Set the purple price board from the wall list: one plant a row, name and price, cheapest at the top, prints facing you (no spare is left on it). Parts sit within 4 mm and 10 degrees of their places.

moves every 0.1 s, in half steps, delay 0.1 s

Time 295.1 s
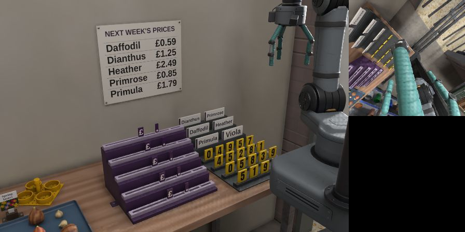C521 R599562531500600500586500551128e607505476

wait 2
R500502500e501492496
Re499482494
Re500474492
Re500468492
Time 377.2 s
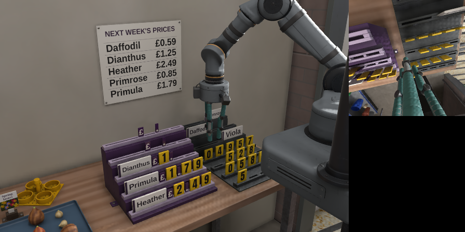C521 R533622507500600500548500588030e572509486

R586534549
R586536547
R580536546
R560538533
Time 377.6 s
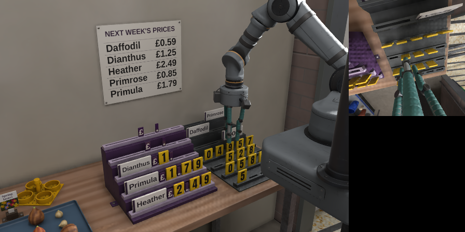C521 R552629518500600500547500588030e582511493

R537536520
R516524510
hold
hold
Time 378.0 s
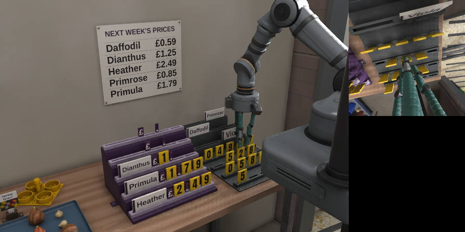C521 R562637523500600500547500588030e585515498

hold
R500520498
R500540498500500500492
R498538500e494530507
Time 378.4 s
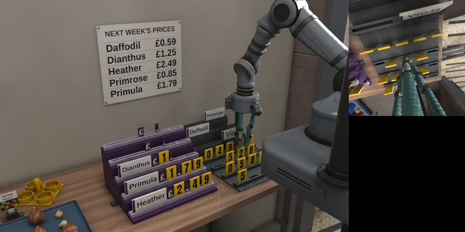C521 R562640523500600500547500588030e584518500

R498524502
R500512498
R500504500
hold
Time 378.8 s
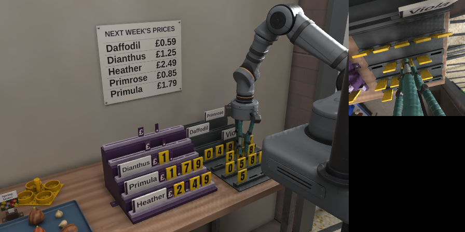C521 R562644523500600500548500588022e583521500

R500500500500500500478
hold
hold
R500500500
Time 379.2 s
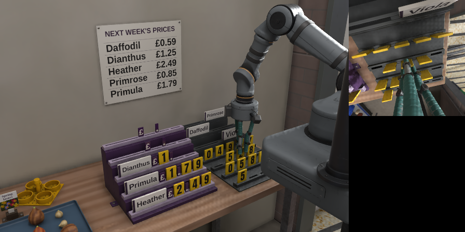C521 R562645523500600500548500588013e583521500

hold
hold
R500496500
R500474500
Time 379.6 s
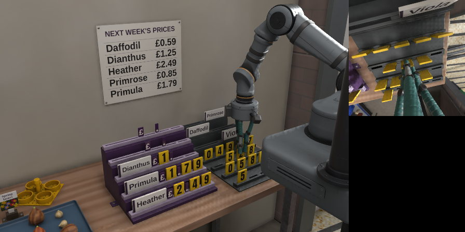C521 R562645523500600500548500588012e583521500

R500450500
R497424497
R489412494
R463426480
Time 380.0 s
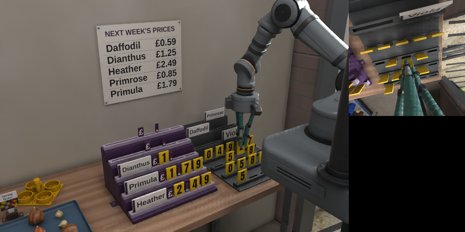C521 R561631523500600500548500588011e588510495

R436450466
R417464456
R414472453
R414476453
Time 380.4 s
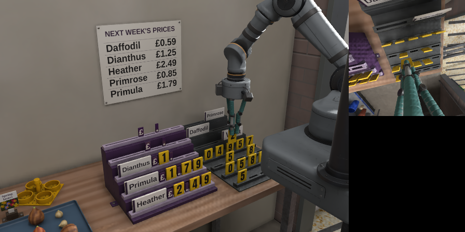C521 R547620515500600500548500588011e580506488

R414474453
R414474453
R414476453e453506480
R416476453e453510480
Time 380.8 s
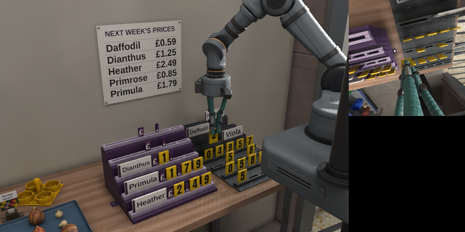C521 R530615506501600500548500588011e571506484

R416476453e451510479
R414476453
R415478455
R432492465
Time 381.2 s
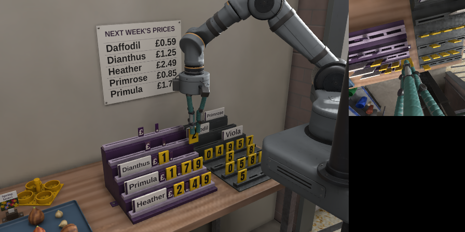C521 R511610495501600500548500588011e560508480

R454506476
R478508487
R495502497
hold
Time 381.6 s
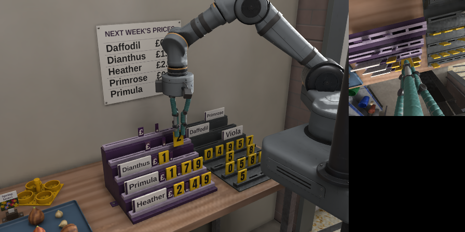C521 R500610489500600500548499588011e552510477

hold
hold
hold
hold
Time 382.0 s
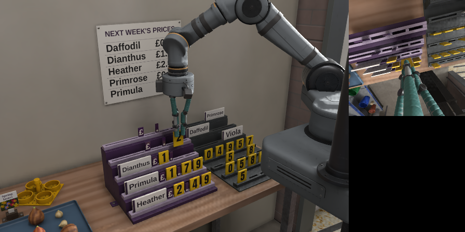C521 R500610489500600500548500588011e552510478

hold
R500538500
R500574500
R500568500
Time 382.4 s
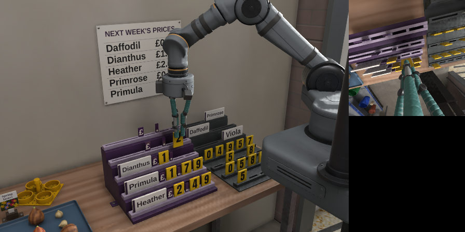C521 R500613489500600500548500588011e551512478

R500544500
R502528500
R502518500500500500510
R500510500
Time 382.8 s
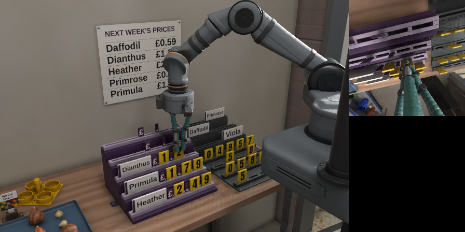C521 R500624489500600500548500588011e548517478

hold
hold
R500494500500500502508
R500476500
